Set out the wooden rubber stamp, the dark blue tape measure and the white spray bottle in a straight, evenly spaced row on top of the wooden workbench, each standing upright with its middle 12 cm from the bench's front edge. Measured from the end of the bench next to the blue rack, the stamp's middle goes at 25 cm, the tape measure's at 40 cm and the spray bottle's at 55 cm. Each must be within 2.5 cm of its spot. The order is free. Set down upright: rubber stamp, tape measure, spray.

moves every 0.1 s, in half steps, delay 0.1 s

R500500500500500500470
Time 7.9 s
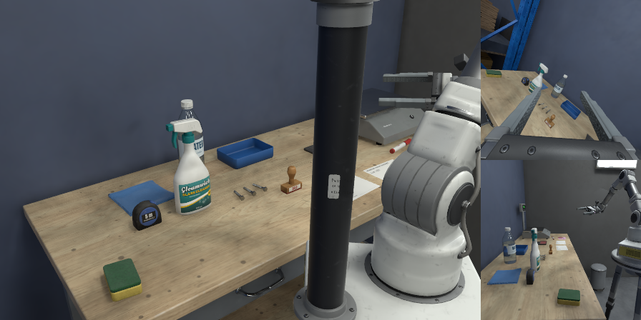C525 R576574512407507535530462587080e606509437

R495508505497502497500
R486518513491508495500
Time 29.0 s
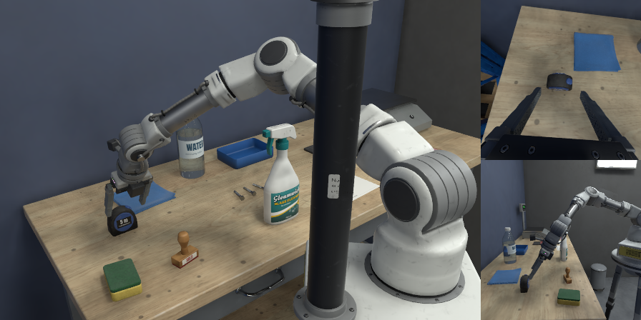C525 R419643496468586540579500562080e515549469

hold
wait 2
R495512505e496518505
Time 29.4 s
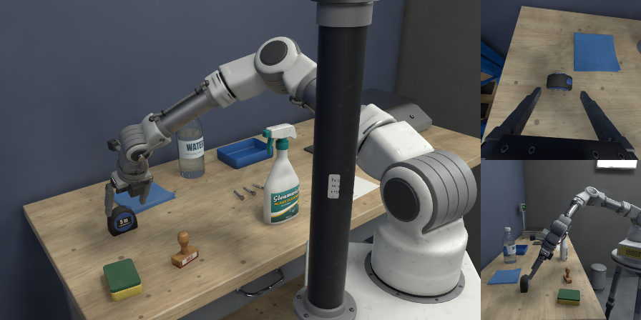C525 R419643496468586540579500562080e515549469

R487526509
R481542515
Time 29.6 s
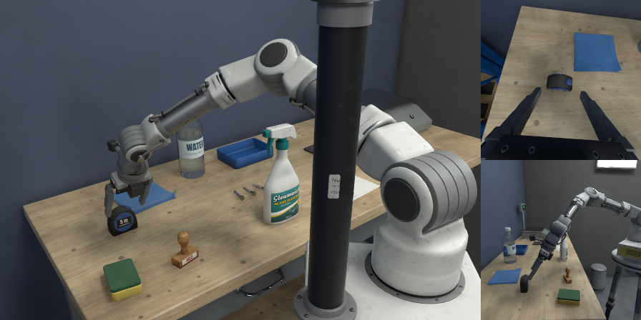C525 R418644497468586540579500562080e515550469

R480546519
R481552522
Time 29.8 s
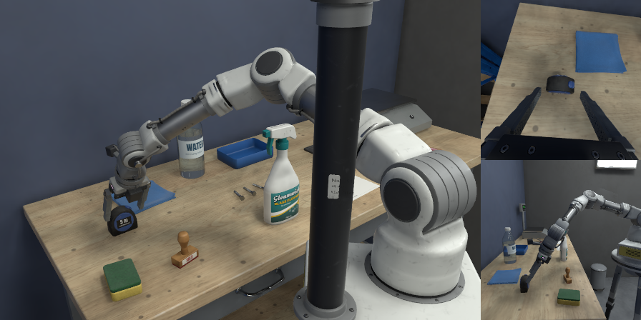C525 R416649499469586540579500562080e513554469

R481548522
R486538519
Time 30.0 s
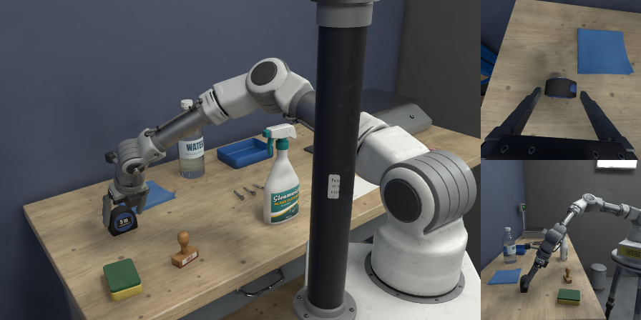C525 R415652500468586540579500562080e511558469

R490526512
R495512505
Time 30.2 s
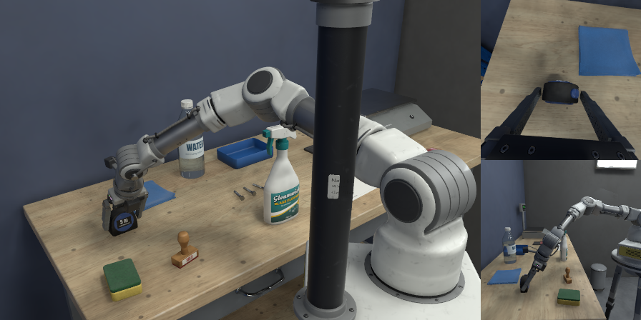C525 R413657502469586540579500562080e509563469

hold
R500500500
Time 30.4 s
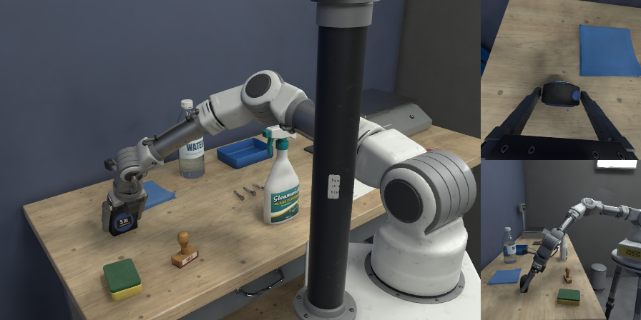C525 R412658503468586540579500562080e508564469

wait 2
R500500500500500500460
R500500500500500500460
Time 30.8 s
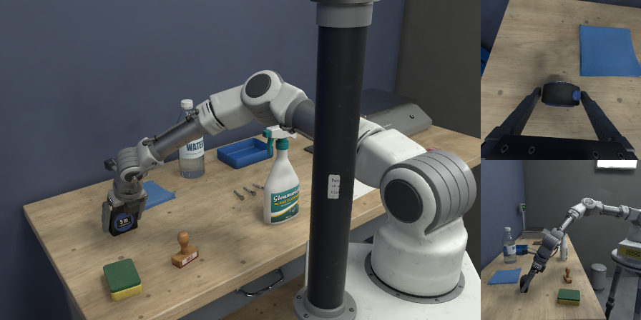C525 R412658503468586540579500562080e508564469

R500500500500500500460
R500500500500500500490
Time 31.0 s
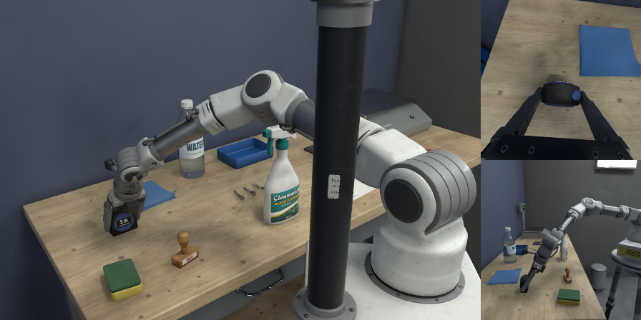C525 R412658503468586540579500562072e508564469

R500492500500500500490
R500476500500500500490
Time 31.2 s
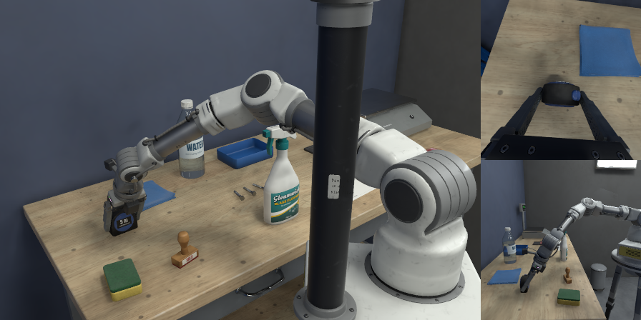C525 R412658503468586540579500562072e508564469

R499462502
R500458500
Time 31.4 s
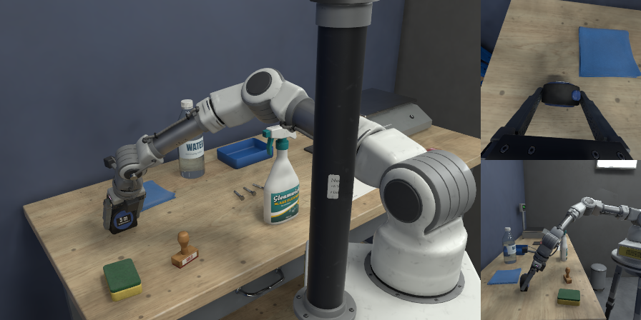C525 R412656503468586540579500562072e508563469

R500464500
hold
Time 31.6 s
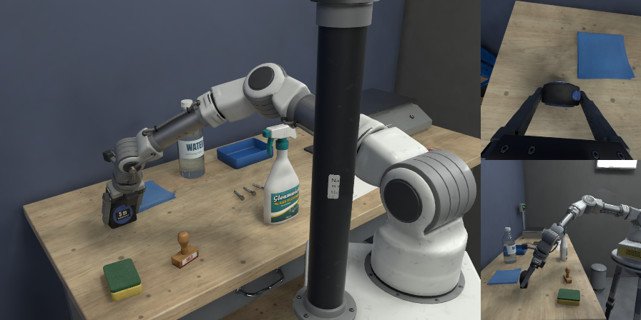C525 R412652503468586540578500562072e509561469

hold
hold
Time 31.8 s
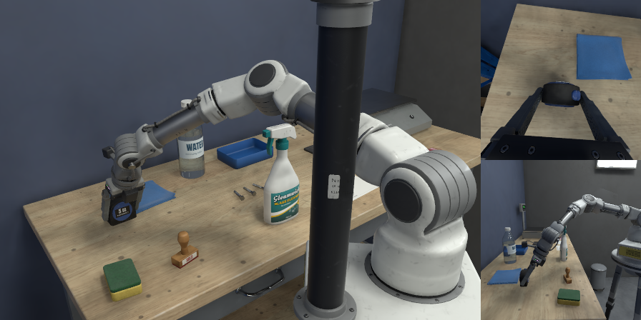C525 R413650503468586540579500562072e510559469

hold
R519498499
R542496499
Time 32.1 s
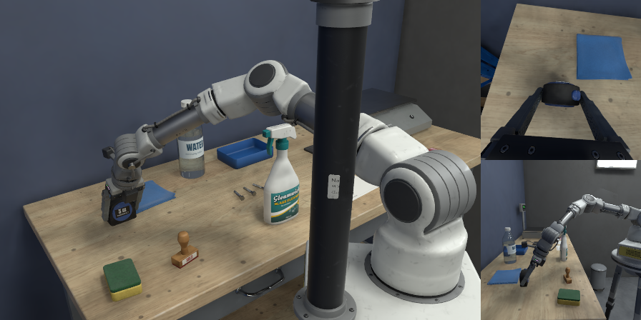C525 R413651503468586540579500562072e510560469

R573494500
R592496499
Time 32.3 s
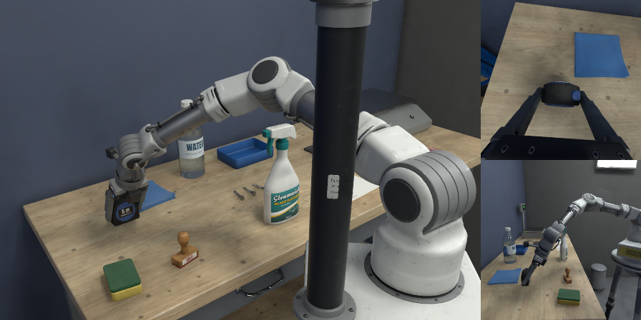C525 R416650503468586540579500562072e512557470

R609498497
R614498495498502499500e579448520
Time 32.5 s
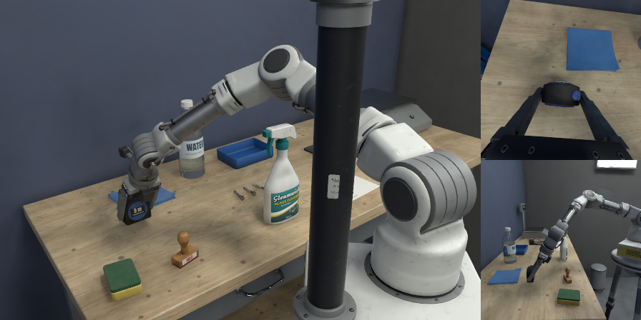C525 R425650503468586541578500562072e519551473

R616498493
R617498491
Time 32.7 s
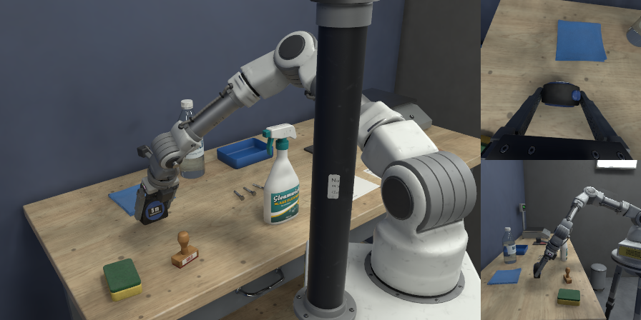C525 R437650502468586540579500562072e527546475

R618496486
R617498483
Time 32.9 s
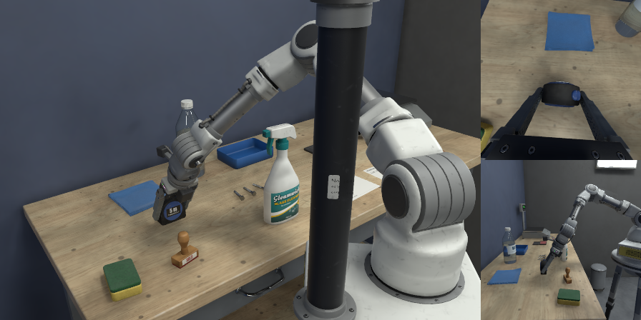C525 R449650501468586540579500561072e535541476

R614500478e579468501
R613500474e581474502
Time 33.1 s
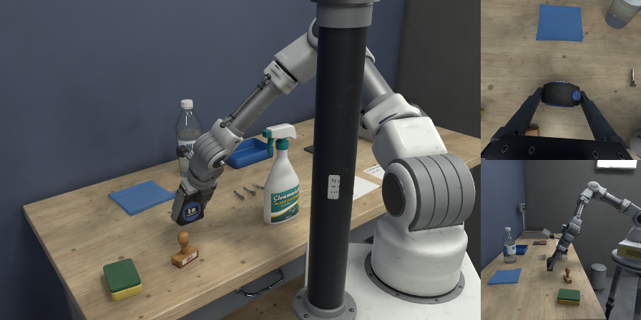C525 R457649500468586540579500561072e543536476

R610504471500502500500
R601512472
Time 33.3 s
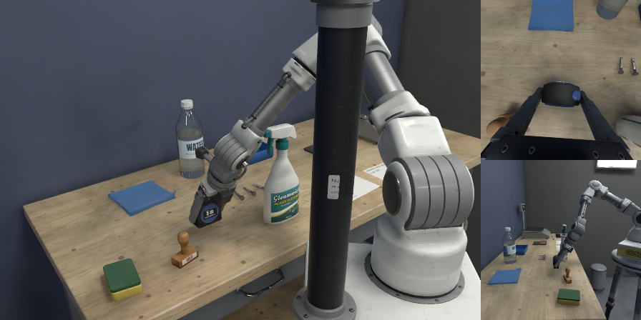C525 R472650497468586540579500561072e551533476

R572532481
R538544490
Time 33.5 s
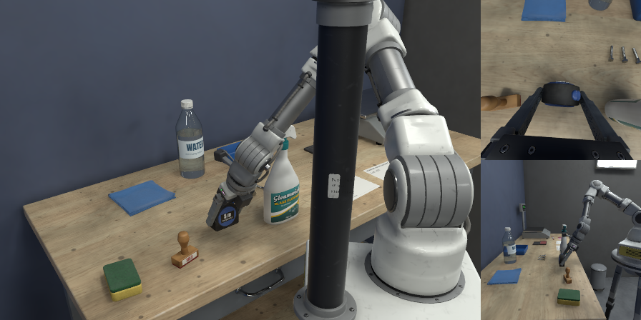C525 R483651494468586541579500561072e559532476

R511542497
R502526499
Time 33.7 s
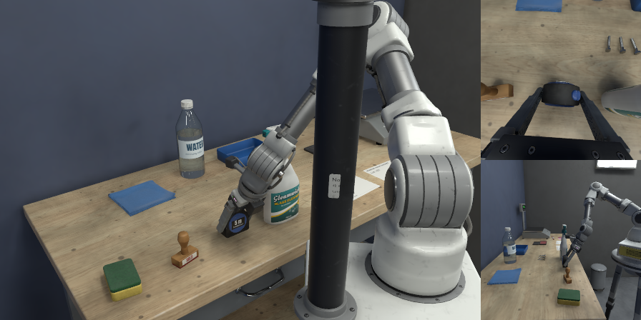C525 R487655493469586540579500561072e562536479

R500510500
hold
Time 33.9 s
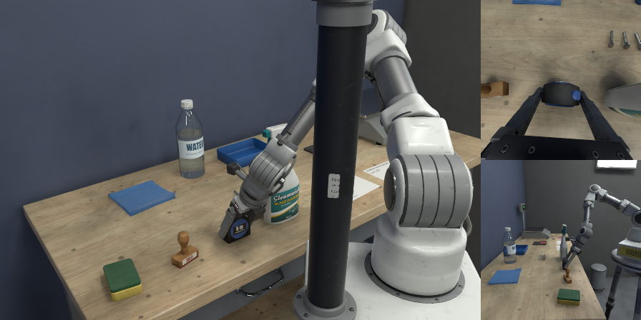C525 R487658493469586541579500561072e562539480

hold
R500500500500500500510
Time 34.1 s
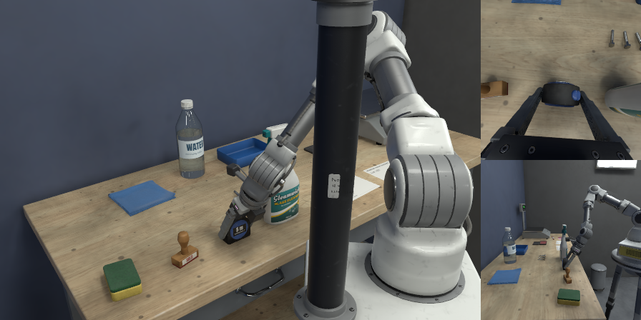C525 R487658493469586541579500561072e562539480

R500498500
R501486498
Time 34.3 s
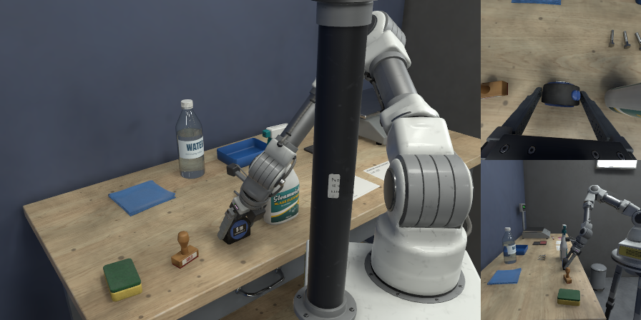C525 R487658493469586541579500561080e562539480

R502468499
R503444497
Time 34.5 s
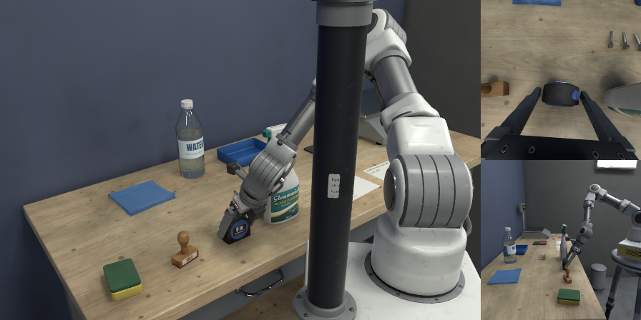C525 R488657493469586541579500561080e562538480

R504426493
R507414490
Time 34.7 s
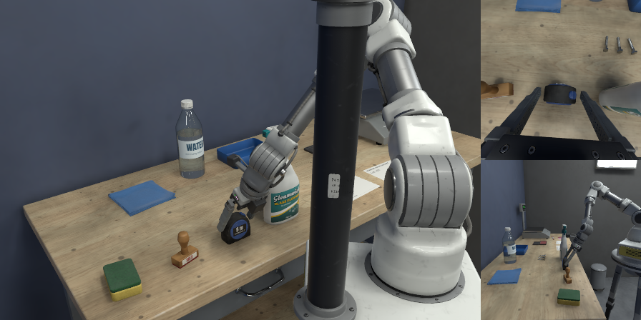C525 R488650492469586541579500561080e563533477

R509410490
R513414485
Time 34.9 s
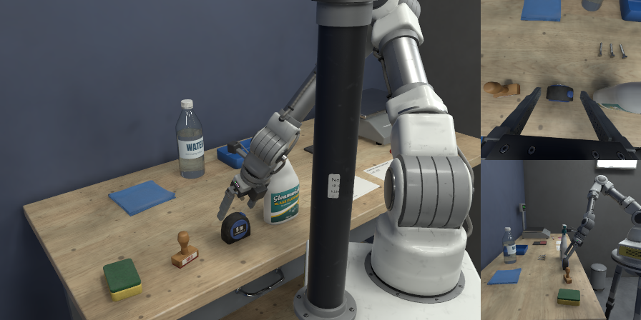C525 R489641491469586541579500561080e564524471

R514420481
R514438479
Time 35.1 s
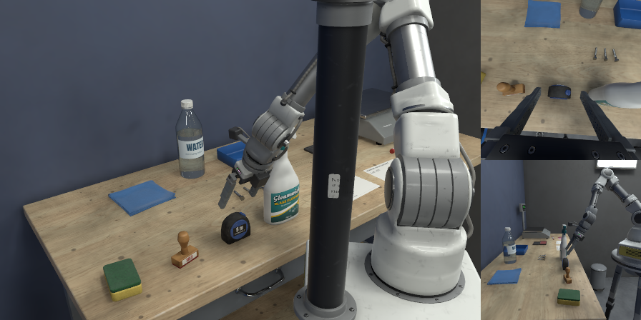C525 R490633490469586541579500561080e565515462

R511456484
R507478491
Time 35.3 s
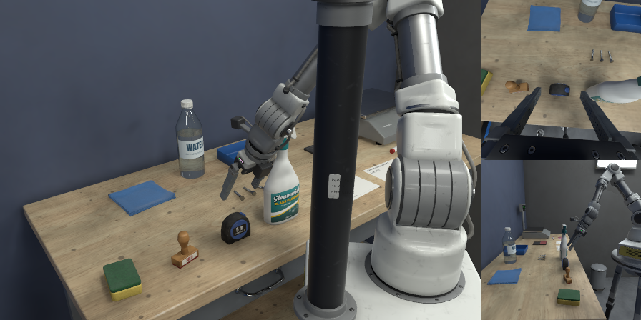C525 R492627488469586541579500561080e565507454

Re505496491
hold
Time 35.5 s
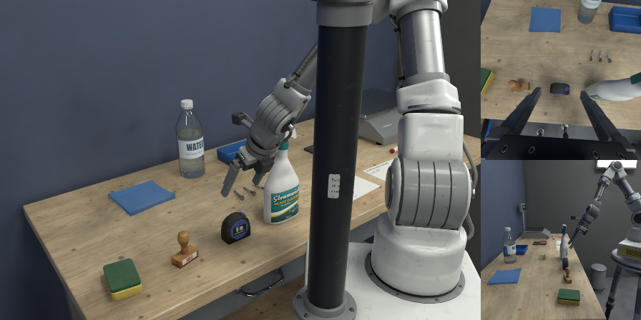C525 R492625487469586541579500561080e565504450

hold
hold
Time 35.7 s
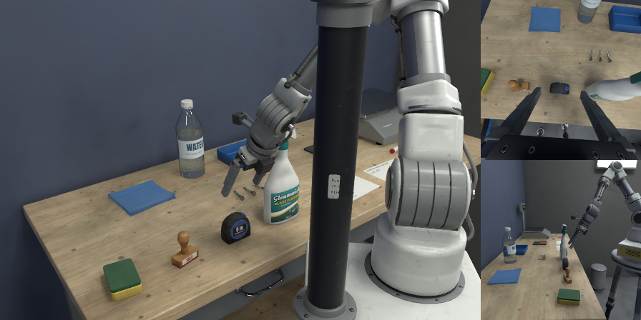C525 R492625487469586541579500561080e566505450

hold
hold
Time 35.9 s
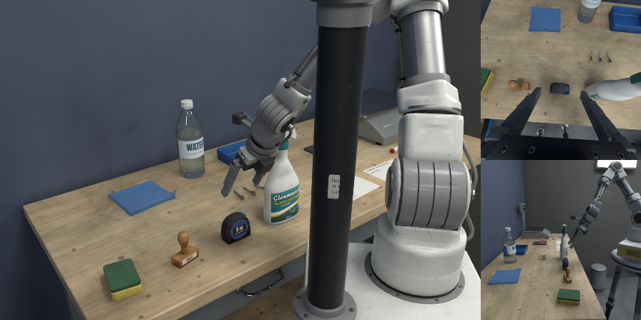C525 R492625487469586541579500561080e566505450

hold
hold
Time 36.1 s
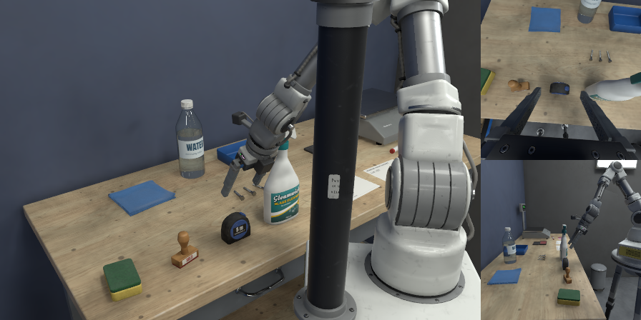C525 R492625487469586541579500561080e566505450

hold
hold
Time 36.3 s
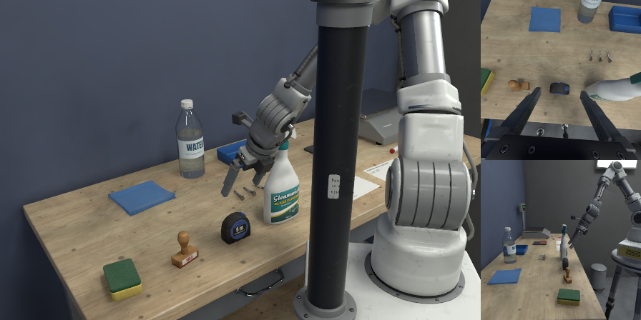C525 R492625487469586541579500561080e566505450

done
